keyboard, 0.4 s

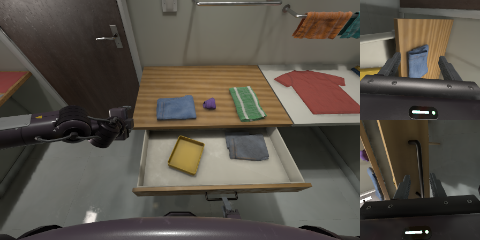R 196 738 106, -2 56 83, 2 83 -56, 40. L -215 484 385, 0 64 76, 0 -76 64, 80. Base. Head 0 52. Camera 1452, 0 79 61, 100 0 0

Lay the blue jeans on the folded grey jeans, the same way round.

R> a1 r14 w1 k1 z3
